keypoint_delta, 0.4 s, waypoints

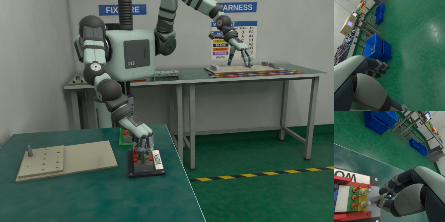R -78 356 808, 0 100 1, 86 1 -52, 4, tips 12 31 104, 20 47 105, 4 47 105, -8 36 47. L 310 180 1356, 0 100 0, -66 0 75, 81, tips 13 10 103, 18 -89 104, 3 -89 105, -11 -90 102. Base. Camera 416, -1 27 96, 100 3 0

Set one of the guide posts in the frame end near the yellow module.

R501500501517500505484500492t503517493i499494498m500494497r500500500 L500500500501500500501500500 B500500500
